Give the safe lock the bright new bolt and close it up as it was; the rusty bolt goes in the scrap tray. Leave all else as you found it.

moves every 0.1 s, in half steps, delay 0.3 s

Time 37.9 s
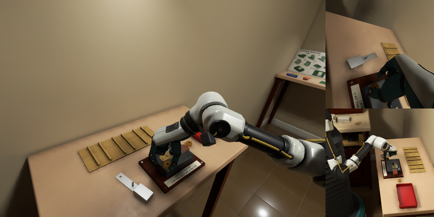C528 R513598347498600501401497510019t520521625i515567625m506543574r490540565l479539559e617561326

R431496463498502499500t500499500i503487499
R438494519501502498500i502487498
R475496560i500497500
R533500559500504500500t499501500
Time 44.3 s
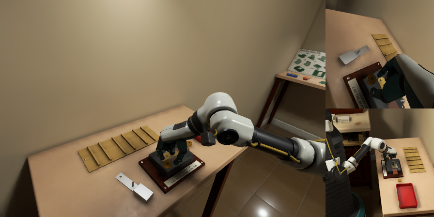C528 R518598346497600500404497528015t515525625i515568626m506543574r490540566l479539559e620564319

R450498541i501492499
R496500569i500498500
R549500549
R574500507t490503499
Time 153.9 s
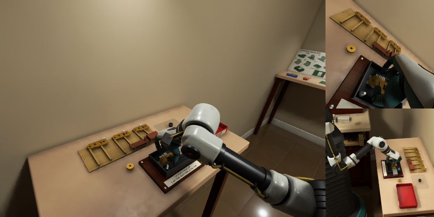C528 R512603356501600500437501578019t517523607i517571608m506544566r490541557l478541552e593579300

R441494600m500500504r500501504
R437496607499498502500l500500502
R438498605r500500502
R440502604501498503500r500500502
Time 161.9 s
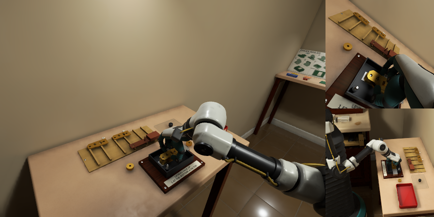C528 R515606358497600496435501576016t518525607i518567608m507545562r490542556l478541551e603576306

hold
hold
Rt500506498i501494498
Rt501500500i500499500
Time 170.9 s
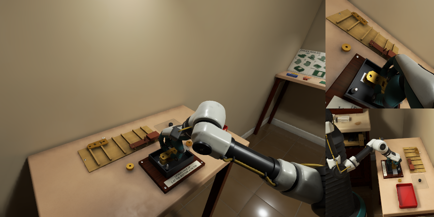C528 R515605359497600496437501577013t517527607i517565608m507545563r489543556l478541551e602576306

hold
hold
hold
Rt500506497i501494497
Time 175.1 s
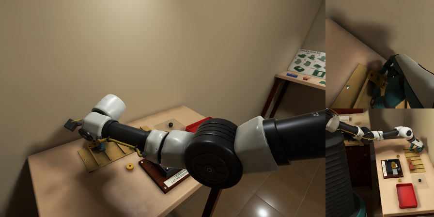C528 R449612372501600499437501577023t517520607i517573607m507543574r490540566l478539560e530552307

hold
hold
R501494498
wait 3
Rt500506500i500494501
Ri500498500
Rt500505499i500496499m500500499r500500499l501500499
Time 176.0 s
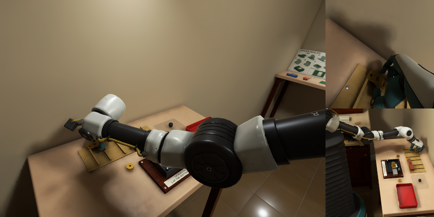C528 R449611372501600499437501577023t517520607i517573607m507543574r490540566l478539560e529552307

Rt501507500i501495500m500501500r501500500l501500500
Rt501502500r501500500
Rt500499500i500496500r500500501
Rt500499498i500497498m500500499r499500499l500500499
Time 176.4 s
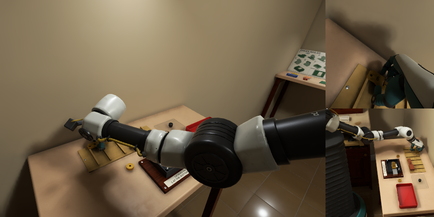C528 R449611372501600499437501577014t517527606i517568607m507543574r490540566l479539559e529552307

Rt500505497i501494497m500500497r499500497l500500498
Rt501510496i502492496r500500497l501500497
Rm500500497r500500497
Rt501511496i502489496m500500497r500500497l501501497
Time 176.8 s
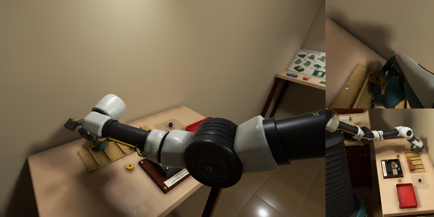C528 R449611372501600499437501577014t517526606i517566607m507544573r490540565l479539559e529552307

Rt501511496m500500497r500500497
Rm500500497r500500497l500500498
Rm500500497r500500497l500500498
R500496496
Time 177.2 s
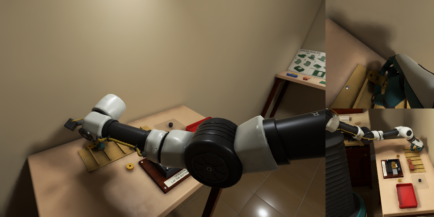C528 R449611372501600499437501577014t517526607i518566608m507544569r490540561l479540555e529552307

R502486497m500500497r500501497l500501498
R505474496
R515460495
R534456490m500501498r500501499l500501499
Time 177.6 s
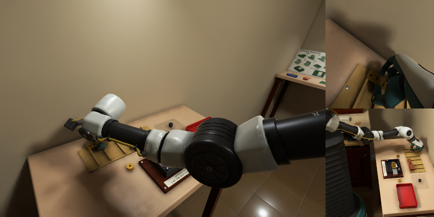C528 R449611372501600499437502577014t517526607i518566608m507544566r490540558l479540553e530552307

R561458486
R585464480
R601476477499500502500r499501499l500501499
R609484476
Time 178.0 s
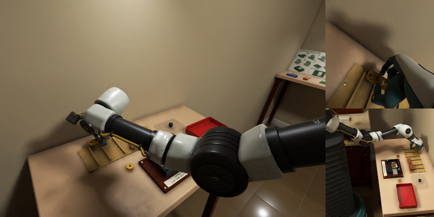C528 R455604371501600499437501577014t517526607i518566608m507545563r490541557l478541552e536559305

R613492473
R613496473
R613498473497500501500
R615498474
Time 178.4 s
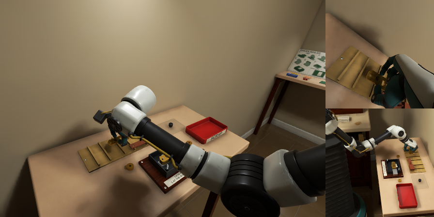C528 R475601367499600499437500577014t517526607i518566608m507545563r490542556l478542551e554572303

R612498475
R609498476
R596500477
R581504479497500501500
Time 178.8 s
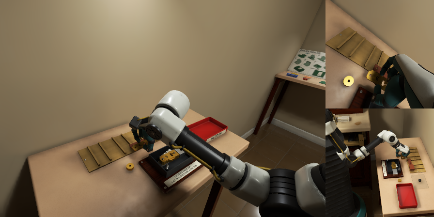C528 R497601362499600498437501577014t517526607i518566608m507545563r490542556l478542551e578578303

R553510486
R533514492
R512510496
R504504498
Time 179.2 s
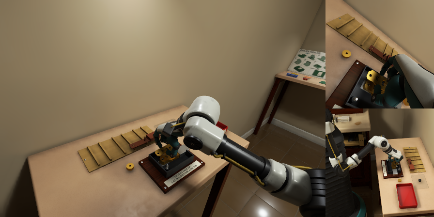C528 R514602358498600497437501577014t517526607i518566608m507545563r490542556l478542551e599577306

hold
hold
hold
hold
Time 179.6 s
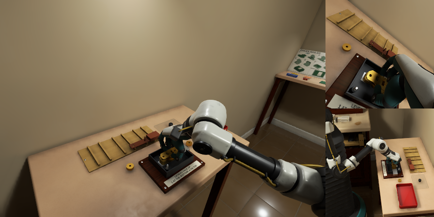C528 R516604358498600497437501577014t517526607i518566608m507545563r490542556l478542551e602576306

R498498499
R497500501
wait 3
R499498497
R501500498499500502500
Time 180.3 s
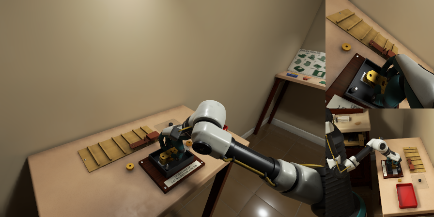C528 R515604358498600497437501577014t517526607i518566608m507545563r490542556l478542551e601576306

R500502500
R500504500
R498506499
R499504497
R499502497
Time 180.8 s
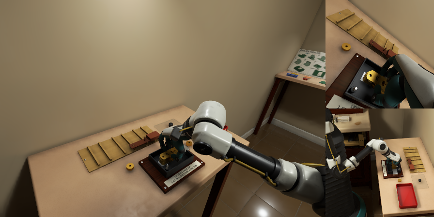C528 R516605359498600496437501577014t517526607i518566608m507545563r490542556l478542551e602576307

hold
hold
hold
Rt500506498i500494498
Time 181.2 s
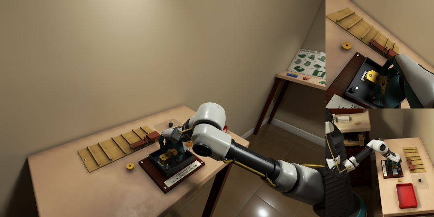C528 R516606359497600496437501577014t517526607i518566608m507545563r490542556l478542551e602576306

Rt499500500i500499500
Rt500498500i500502500
R498494499t499495500i500505500
R498486499t499493500i499508499m500499503r500499502l500499501
R498474499t500496500i499506500m500499507r500499506l501497503
R499460497m500498507r500499505l500499504
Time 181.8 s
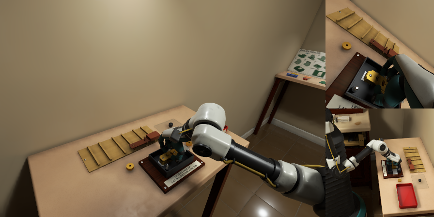C528 R516606359497600496437501577015t517525607i518567608m507545563r490542556l478542551e602576306

R499452497t500500499m500499507l500499503
R498454499m500500505r500500502l501499505
R498466499r500500502
Rr500500502l501500504
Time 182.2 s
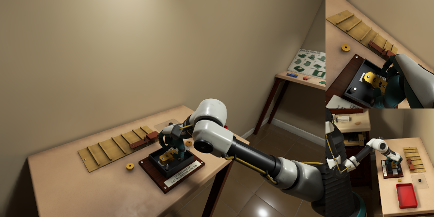C528 R516601359497600496437501577023t517520607i517574608m507543570r490541561l478540554e603575309

Rr500500502l500500502
Rr500500502
Rr500500502
hold
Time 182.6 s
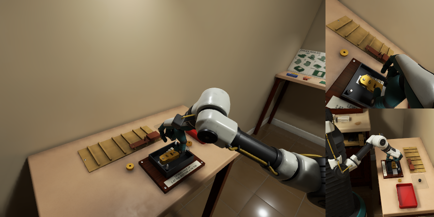C528 R516595359497600496437501577023t516520606i517574608m507544574r490541564l479539559e602574311

Rt500500502i499501502
Rt501495509i498507510
Rt502485516i498519516
Rt500474515i499525513
Rt499475508i501519506
Ri501512499
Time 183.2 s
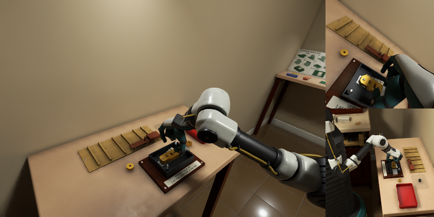C528 R516596359497600496437501577034t518514616i515583619m507544574r490541565l478539560e602574311

Rt498492499
hold
hold
Rt500507501i500493500
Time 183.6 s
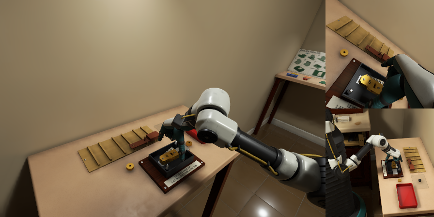C528 R516596359498600496437501577068t516489624i515602625m507544574r490541565l478539560e602574311

Rt500512501i500489500
Rt500515501i500489500
R500496500t500513500i500489500
R500492512t500512500i500487500
R501488529t500513500i500488500
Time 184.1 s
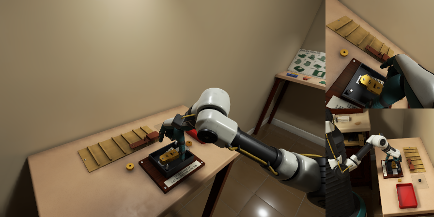C528 R516596359497600496437501577056t515497624i515592625m507544574r490541565l478539560e602574311

R504488554502500501500t500512500i500489500
R505492576503500499500t500511500i500495500
R507496599t500502500i500495500
R507496610504500500500t500502500
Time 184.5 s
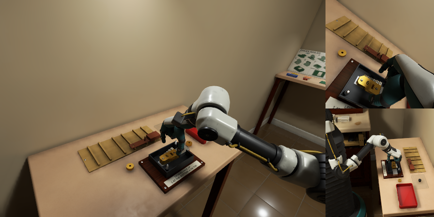C528 R516594362498600496437501577033t515513624i515578625m507544574r490541565l478539560e605570318

R509496618506500501500t500499500
R510500617507502500500t500508499i500492499m500500499r500500499l501500499
R509506618506502499500t500503499i500497499m499500500r500499500l501500500
R509514611506502499500t500501500i500502500m500500501r500500501
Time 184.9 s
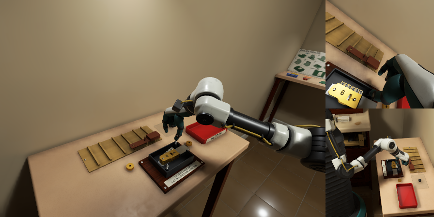C528 R518594382498600498437500577024t515519624i515572625m507544574r490541565l478539560e607559332

R507524596m500500501r500500501
R505536571
R503538542
R500532519
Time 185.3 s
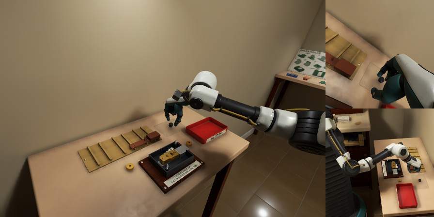C528 R519596405498600501437498578020t515522624i516570625m506543574r490540566l479539559e599556337

R500516504
R501504498
R500498496
hold
